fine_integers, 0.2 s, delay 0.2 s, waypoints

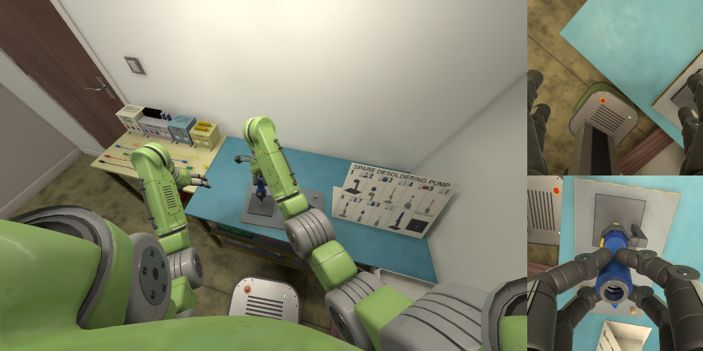R 498 84 255, 0 -1 -100, 99 13 0, 2, tips 19 -10 145, 18 8 145, -18 9 145, -18 -10 145. L 416 361 232, 18 -2 -98, 60 -79 13, 126, tips 18 74 147, 18 -74 147, -18 -74 147, -18 74 147. Base. Camera 105 13 850, 57 9 -82, 15 -99 0
49827,8400,25543,20657,23646,-108,164,1884,-973,14452,1842,791,14458,-1842,938,14485,-1842,-991,14522,41581,36093,23176,28901,9798,2484,12610,1843,7401,14657,1842,-7409,14653,-1842,-7409,14653,-1842,7409,14653,0,0,0

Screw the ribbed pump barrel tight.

49839,8452,25256,26641,16686,-29,2247,1799,-2070,14656,1842,1998,14658,-1842,2042,14683,-1842,-1993,14662,41601,36101,23174,28905,9796,2504,12610,1843,7402,14656,1842,-7410,14652,-1842,-7410,14652,-1842,7410,14652,-17,17,-1
